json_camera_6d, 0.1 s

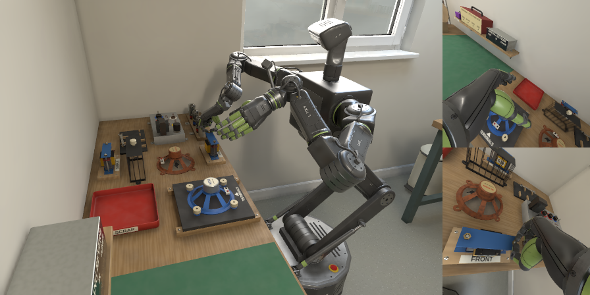R -56 -68 1363, -1 87 49, -99 -7 10, 0, tips 17 36 106, 19 56 108, 6 45 63, -10 43 56, -22 41 51. L 15 -82 914, -78 32 53, 36 -46 81, 96, tips 15 12 123, 21 -106 124, 4 -106 125, -13 -107 122, -28 -104 102. Base. Camera 698, 2 -87 -49
{"right": {"position": [-0.056, -0.068, 1.363], "rotation": [-0.120, 0.486, -0.866, -0.993, -0.066, 0.100], "gripper": 0.000, "thumb": [0.017, 0.036, 0.106], "index": [0.019, 0.056, 0.108], "middle": [0.006, 0.045, 0.063], "ring": [-0.010, 0.043, 0.056], "little": [-0.022, 0.041, 0.051]}, "left": {"position": [0.015, -0.082, 0.914], "rotation": [-0.506, -0.829, -0.238, 0.365, -0.455, 0.812], "gripper": 0.096, "thumb": [0.015, 0.012, 0.123], "index": [0.021, -0.106, 0.124], "middle": [0.004, -0.106, 0.125], "ring": [-0.013, -0.107, 0.122], "little": [-0.028, -0.104, 0.102]}, "base": [0.000, 0.000, 0.000]}

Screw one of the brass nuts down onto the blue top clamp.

{"right": {"position": [-0.054, -0.066, 1.362], "rotation": [-0.557, 0.404, -0.726, -0.830, -0.283, 0.480], "gripper": 0.000, "thumb": [0.020, 0.055, 0.094], "index": [0.023, 0.037, 0.094], "middle": [0.006, 0.045, 0.063], "ring": [-0.010, 0.044, 0.055], "little": [-0.021, 0.041, 0.051]}, "left": {"position": [0.016, -0.081, 0.914], "rotation": [-0.507, -0.829, -0.238, 0.365, -0.456, 0.812], "gripper": 0.096, "thumb": [0.015, 0.012, 0.123], "index": [0.021, -0.106, 0.124], "middle": [0.004, -0.106, 0.125], "ring": [-0.013, -0.107, 0.122], "little": [-0.028, -0.104, 0.102]}, "base": [0.000, 0.000, 0.000]}
